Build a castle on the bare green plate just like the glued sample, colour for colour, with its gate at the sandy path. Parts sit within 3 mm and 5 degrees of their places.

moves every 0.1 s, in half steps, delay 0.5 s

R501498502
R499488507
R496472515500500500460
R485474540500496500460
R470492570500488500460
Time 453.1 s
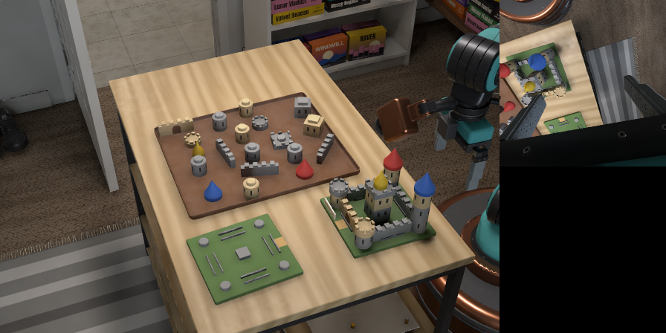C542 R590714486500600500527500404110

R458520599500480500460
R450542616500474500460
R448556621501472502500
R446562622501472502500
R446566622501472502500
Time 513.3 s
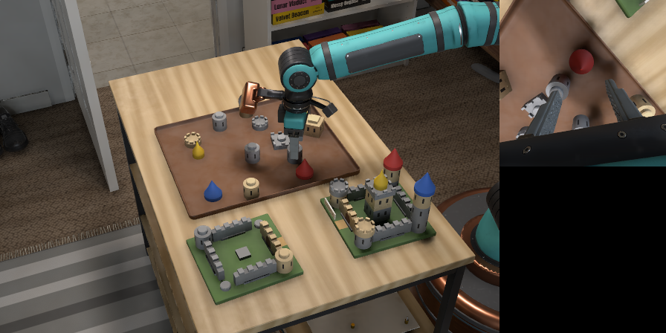C542 R520770577500600500481500402062

R523500652503490501500
R522504645502490499500
R519514623500492500500
R515520594500494500500
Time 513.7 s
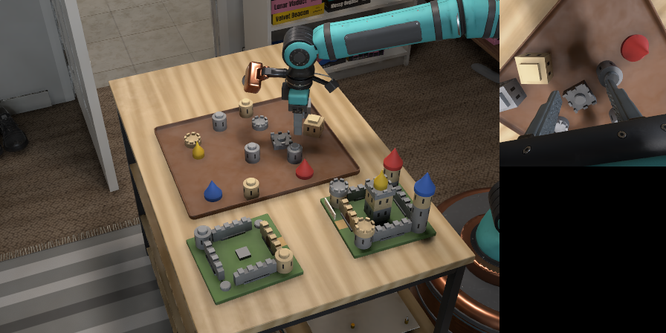C542 R523771601500600499486500401062

R509518555
R505510526
hold
hold
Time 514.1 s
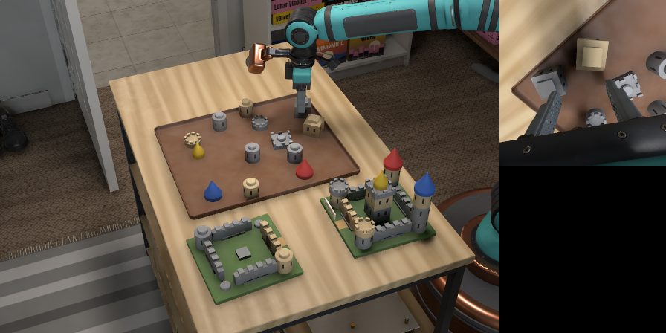C542 R526771624500600500491500400062

hold
R502498499
hold
hold
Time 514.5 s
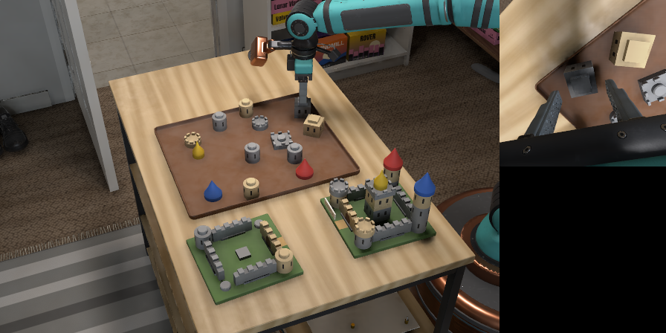C542 R528774634500600499493499400062

R503498497
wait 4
R501510497
R501524497
R503544497
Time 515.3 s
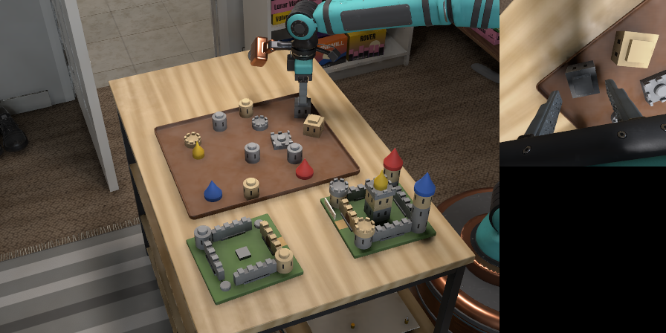C542 R528774634500600500493500400062

R504554498
R504554498502502499500
R502544499
R502528499
hold
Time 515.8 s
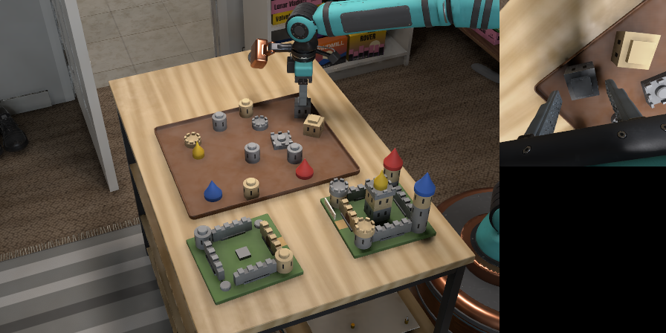C542 R528777633500600500493500400062

hold
R502498499501500502490
hold
hold
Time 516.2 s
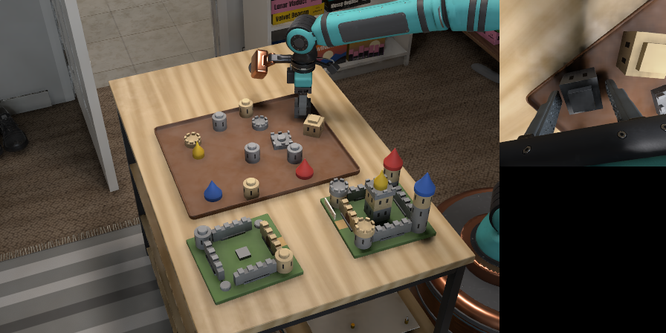C542 R528785633501600500493500400062

hold
R502498499500500500482
hold
hold
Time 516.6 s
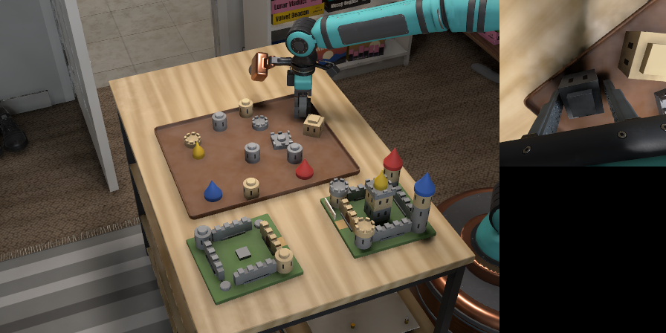C542 R528786633500600501492501400052

hold
hold
hold
R502480499
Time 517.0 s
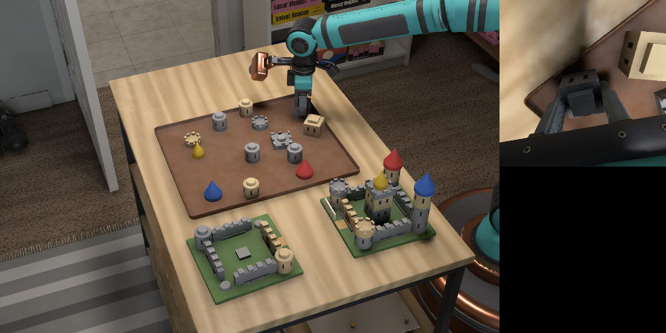C542 R528786633500600500492500400045

R501456497
R500422489
R495400474500498500500
R484404444500494500500
R474424411500490500500
R464454383500488500500
R459476367498486501500
R459492361498486501500
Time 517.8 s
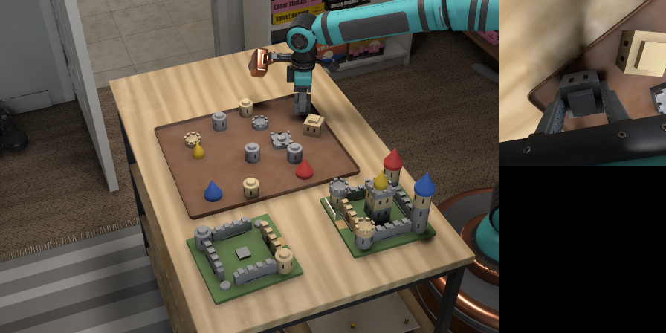C542 R527779633500600501492501400045

R458500359498486501500
R457502357498486501500
R457502357498488501500
R457502357498486501500
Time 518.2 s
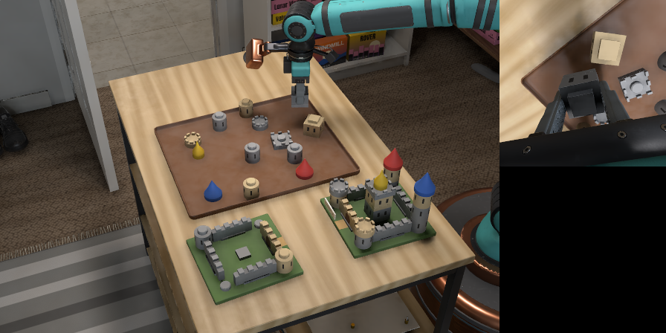C542 R523768620500600501498501400045

R457502357498486501500
R457502357498486501500
R455502358498486501500
R455502358498486501500
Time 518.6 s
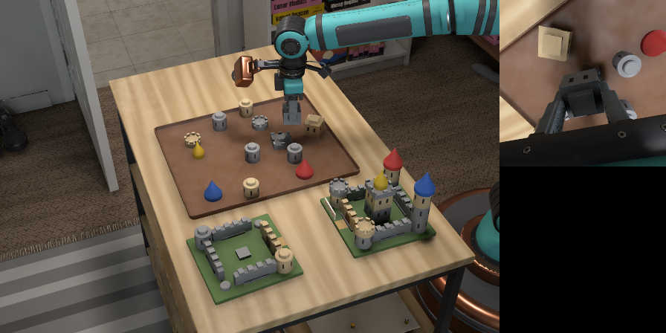C542 R516768598500600501505501400045

R457502357499486498500
R457502357500486500500
R457504357500488500500
R455504358498488501500
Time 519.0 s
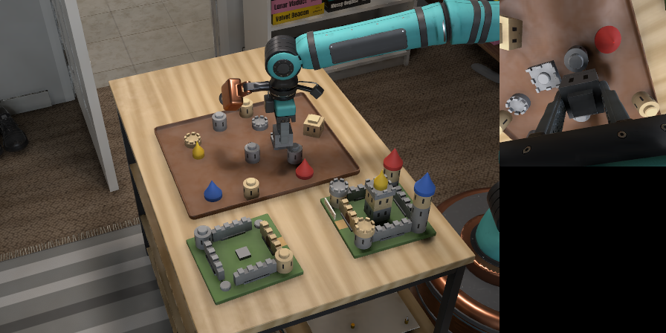C542 R510769576500600501513501401045

R455502358498488501500
R455502358498486501500
R455502358498486501500
R455502358498486501500
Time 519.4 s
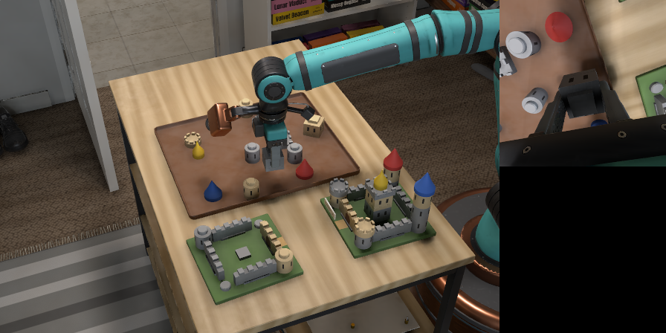C542 R503769554500600501520501402045

R456504360498486501500
R458512364498486501500
R462524373498486501500
R470538402
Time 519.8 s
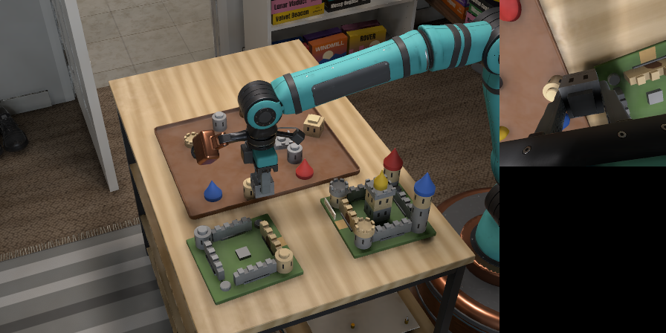C542 R496770532500600501527501404045

R482544434499492498500
R490536467
hold
hold
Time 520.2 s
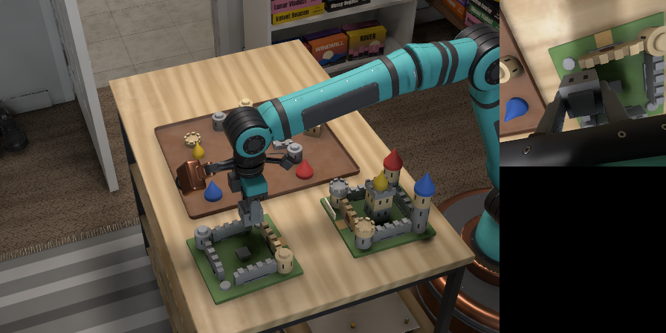C542 R489771510500600501534501406045

hold
hold
hold
hold
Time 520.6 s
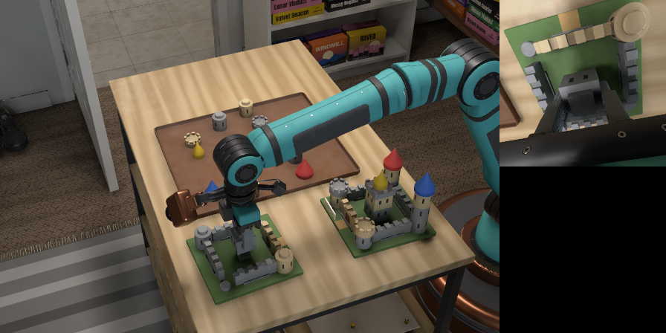C542 R486778499501600501538500408045

R502496504
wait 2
R502510505
R502524505
R502534505
R503534503
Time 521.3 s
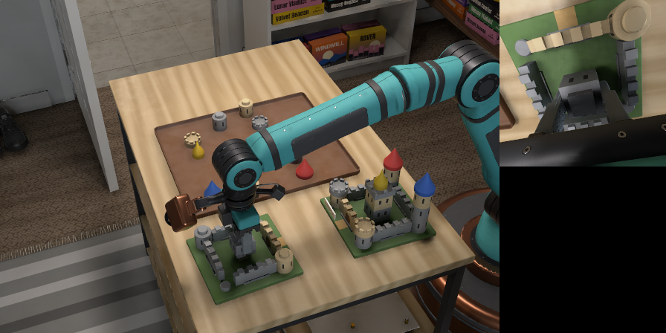C542 R486778499501600500538500408045

R503522501499500503500
R502514504501500502513
hold
hold
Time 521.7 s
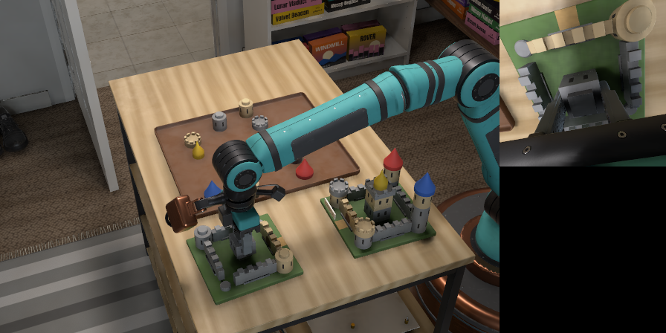C542 R486781500501600500538500408045

hold
R503494501
R503478501
R502458505
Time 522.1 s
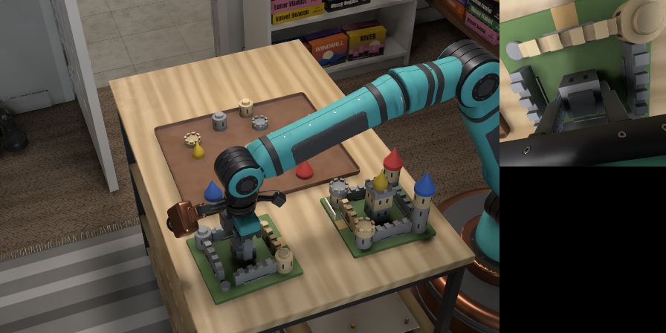C542 R486784500500600500538500408058

R503430521
R506414543500498500497
R508422577500494500500
R511444609500492500497
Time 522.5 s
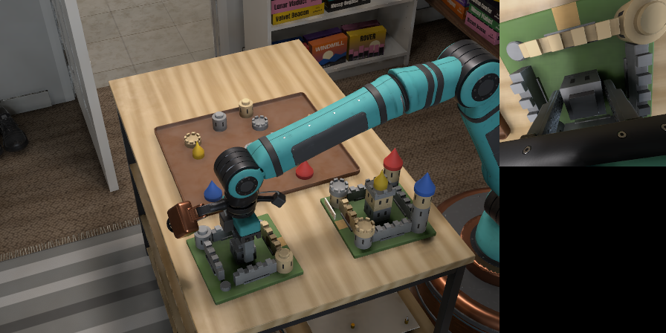C542 R486784500500600500538500408058

R513470630500490500500
R514486640500490500500
R514494642500488500500
R513498645500488500500
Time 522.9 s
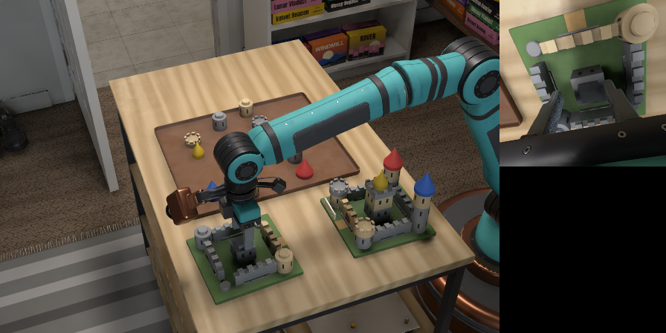C542 R486773505500600500539500408055

R513500645500488500500
R515500644502490499500
R515500644502490499500
R515498644502490499500
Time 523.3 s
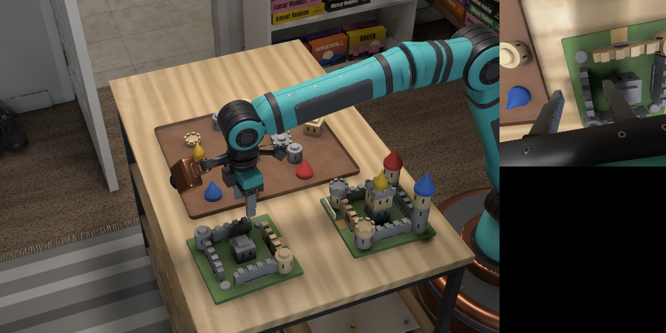C542 R488770525500600500544500410055

R515498644500488500500
R514500642500488500500
R514502640501488502500
R514506631503490501500
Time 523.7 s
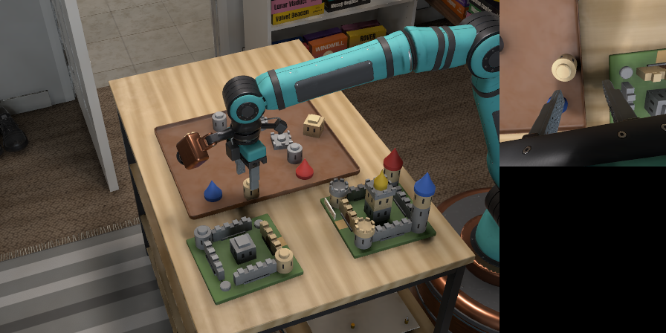C542 R489770548500600500550500413055

R513514610503492501500
R509520581
R506518548
R503512523502498499500
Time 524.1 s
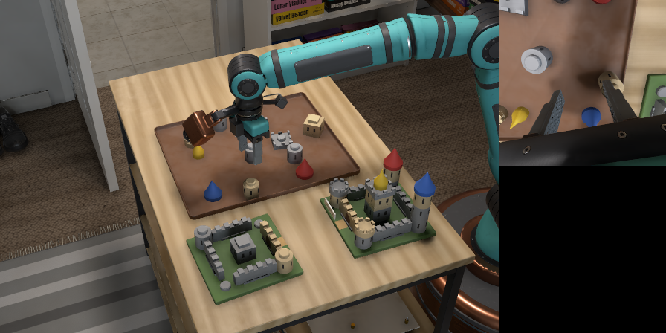C542 R491770570500600499555499417055

hold
hold
hold
hold
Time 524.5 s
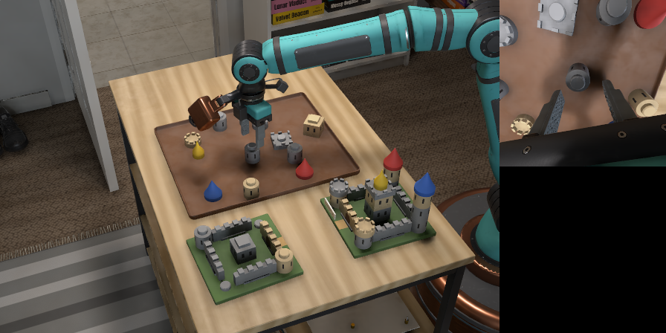C542 R492773585500600500558500419055

hold
hold
R503496497
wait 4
R503510497
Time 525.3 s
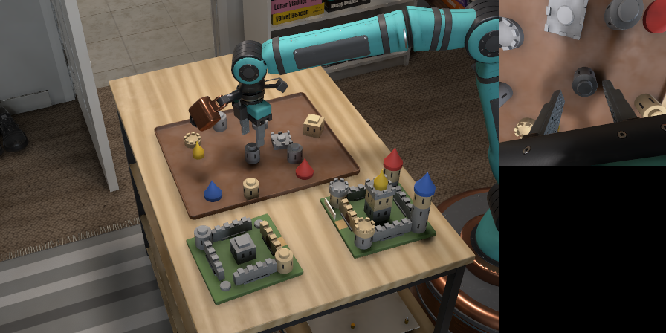C542 R492774586500600500559500419055

R503524497
R503544497
R503556497
R503554497
R503546497
R502528499
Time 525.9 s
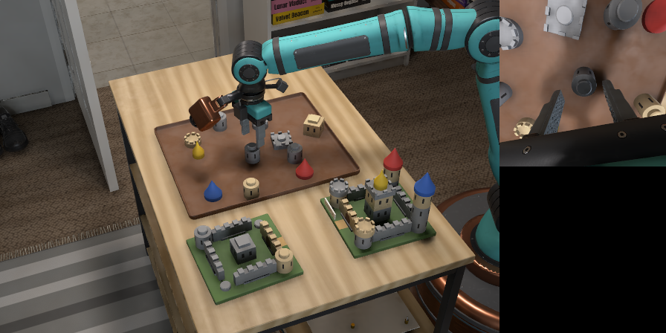C542 R492775586500600500559500419055

hold
hold
R502498499500500500491
hold
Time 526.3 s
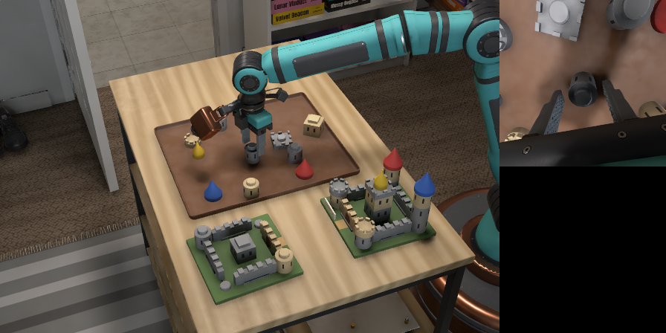C542 R492783585500600500559500419055

hold
hold
R502498499500500500482
hold
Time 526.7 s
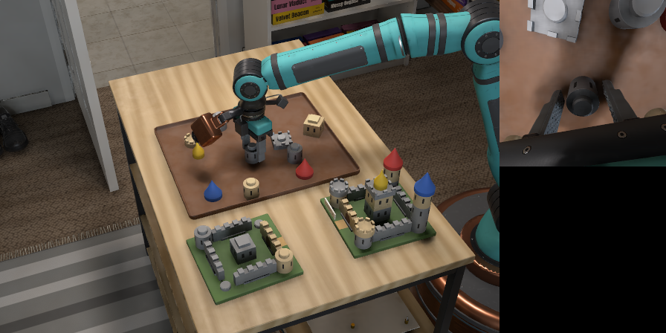C542 R492786585500600500559500419055

hold
hold
hold
hold
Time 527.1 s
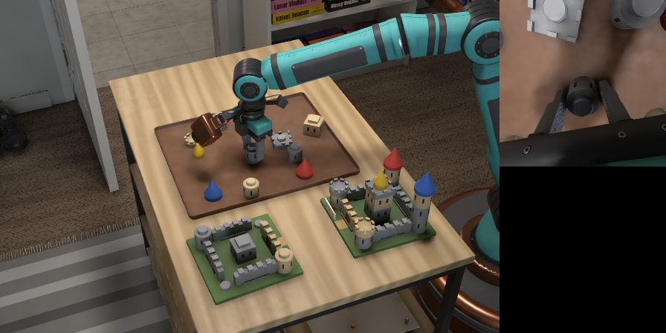C542 R492786585500600500559500419039

R501480497
R502460495
R503430481501496502500
R505414461501492502500
R507418427500482500500
R508436398500474500500
R508462374500468500500
R509478365498466501500
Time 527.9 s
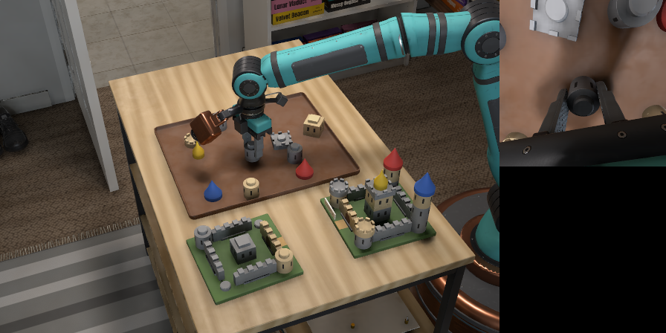C542 R492782585500600500559500419038

R509486361498464501500
R508488359498464501500
R508490359500464500500
R508492359499464498500
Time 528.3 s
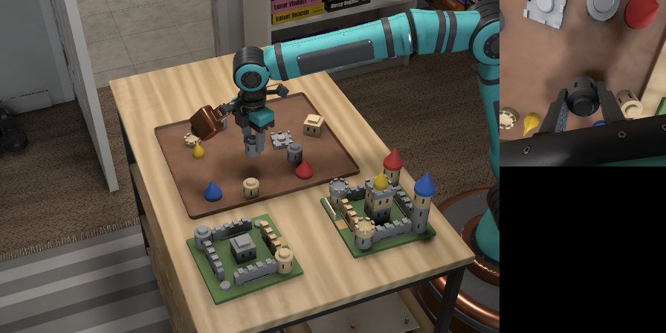C542 R493771572500600501568501427038

R509494361499464498500
R508500370497466499500
R509508391498472501500
R506516419498480501500
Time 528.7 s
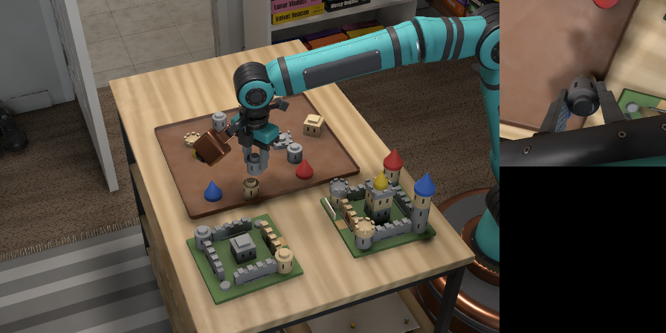C542 R494769550500600501581501441038

R505514452498488501500
R503510477
hold
hold
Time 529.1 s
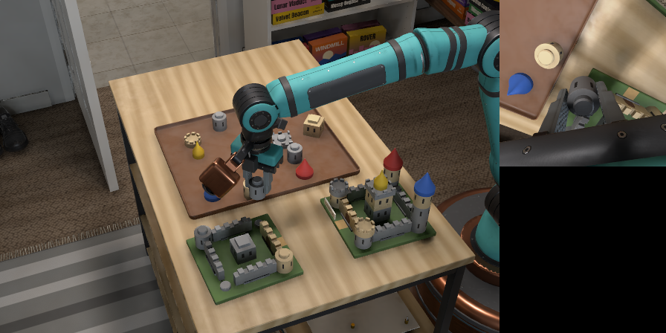C542 R495770530500600501590500457038

hold
hold
hold
R501498502
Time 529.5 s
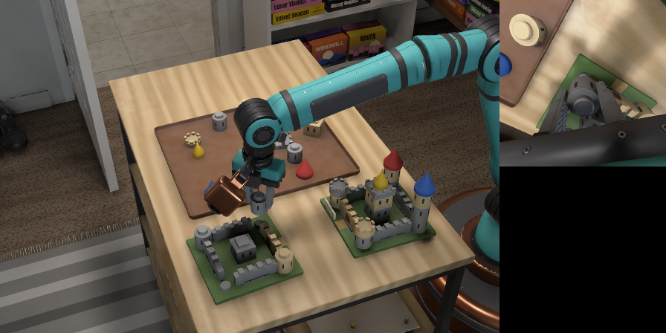C542 R496772524500600500592500462038

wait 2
R499516503
R499536503
R498554501
R499560498
R501552497
R502540499
R502526499
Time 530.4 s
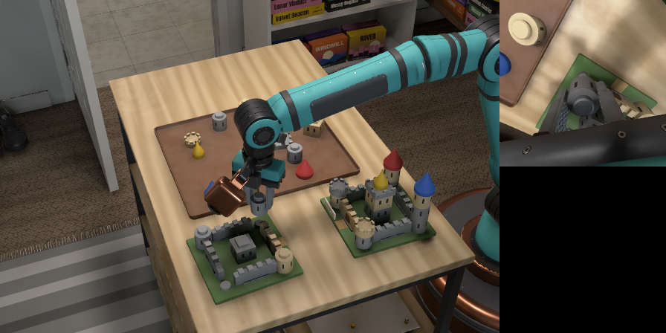C542 R496773524500600500592500462038

R499514503500500500514
hold
hold
hold
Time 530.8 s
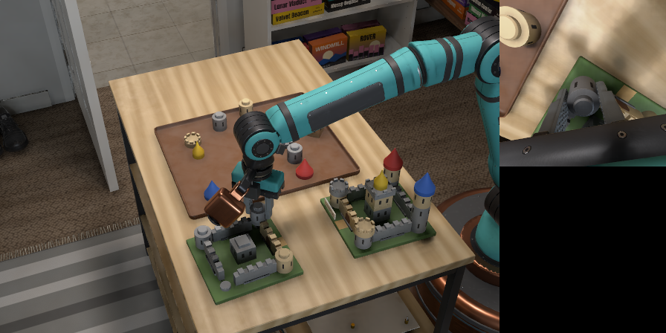C542 R495782523500600500592500462038

R503494501
R503480501
R504460505
R511434521
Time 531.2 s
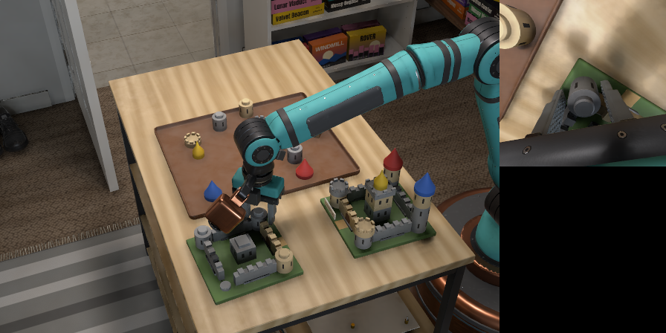C542 R495785523500600500593500462052

R519418544501498502504
R533426575500494500500
R542448602500492500500
R550472620500490500500
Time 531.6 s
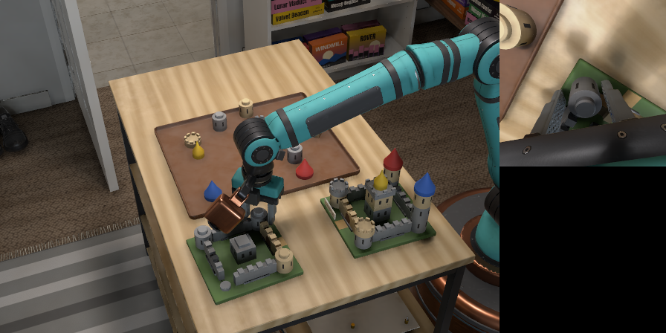C542 R495784523500600500593500462052

R554488629500490500500
R557494630502490499500
R558498632502490499500
R558498632502490499500
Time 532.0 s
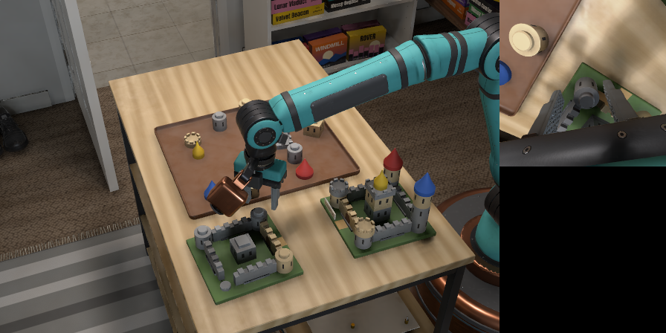C542 R498773531500600500593500464056

R556498633502490499500
R554500629500490500500
R551504622500492500500
R543514599500492500500
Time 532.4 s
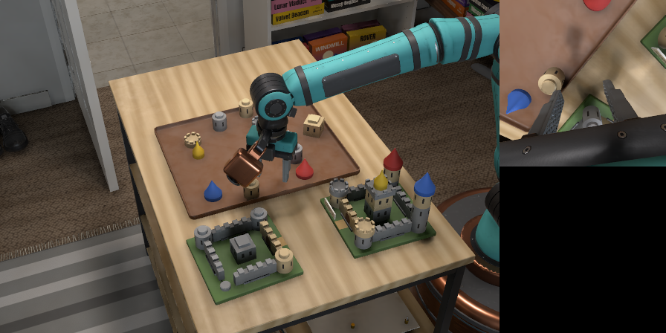C542 R506771550500600499595500469056

R533520575
R521518543
hold
R506502508503500501500
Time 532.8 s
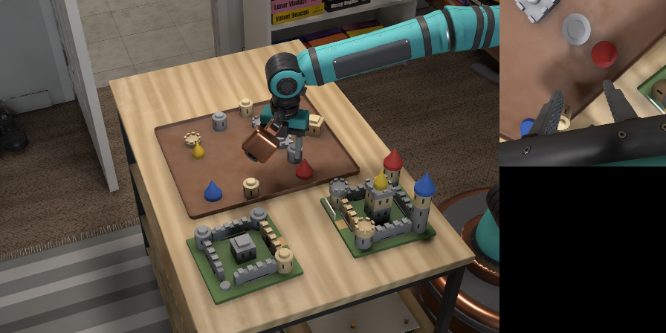C542 R514771571500600499597500474056

hold
hold
hold
R503510497
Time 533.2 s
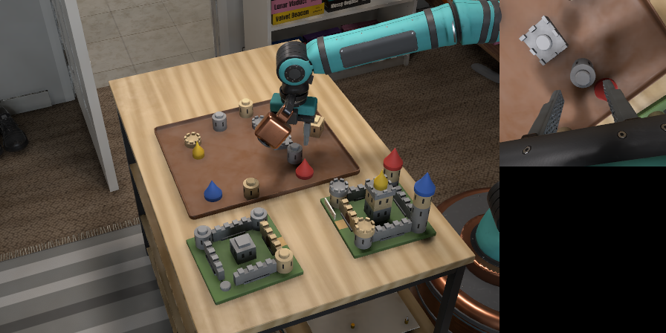C542 R519774582500600499597500477056

R502524495
R504544494
R503554497
R504554498
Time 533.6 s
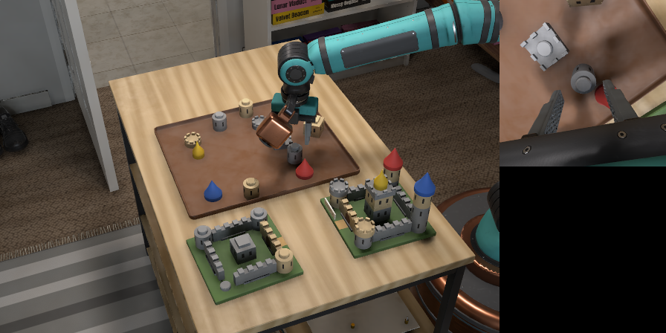C542 R519774583500600500597500477056

R502544499
R502528499
hold
hold
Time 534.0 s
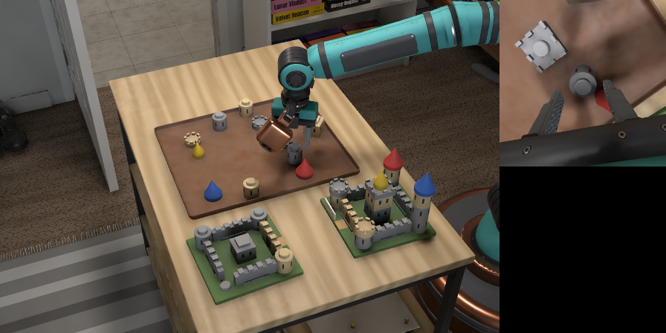C542 R519780582500600500597500477056

R502498499500500500490
R502498499
hold
hold
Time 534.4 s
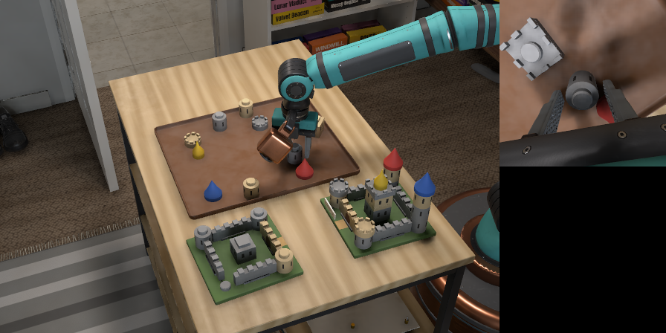C542 R519786582500600500597500477056

R502498499500500500482
hold
R502500499
hold
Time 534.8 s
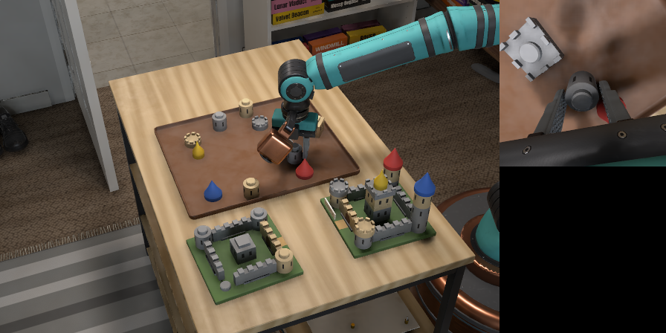C542 R519786582500600500597500477046

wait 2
R502478499
R500454496
R494422481
R486404458500502500500
R471414423
R460438393500504500500
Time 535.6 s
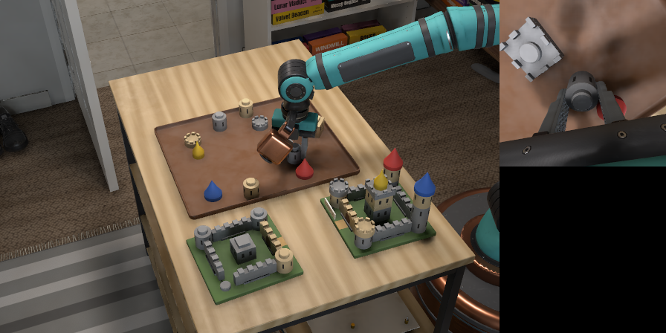C542 R519786582500600500597500477038

R450466371500506500500
R446482362500506500500
R444490358498506501500
R442492357498506501500
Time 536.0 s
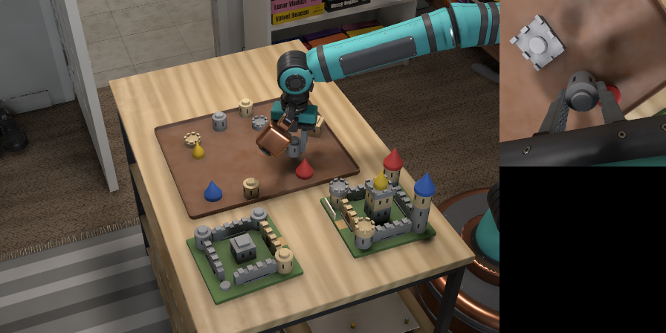C542 R518775579500600500597500476038

R444494357498506501500
R444494357498506501500
R444494357498506501500
R442494357
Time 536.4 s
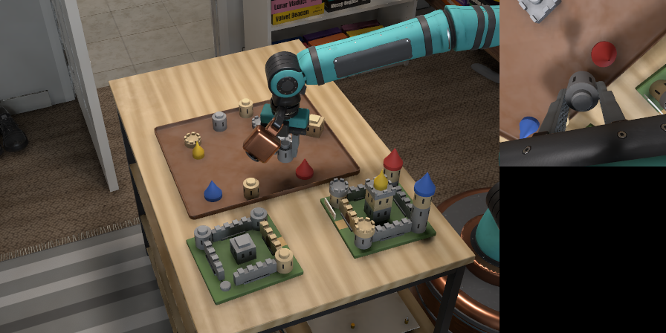C542 R510769560500600501596500474038

R442494357498506501500
R442496357
R442496357500506500500
R444494358500506500500
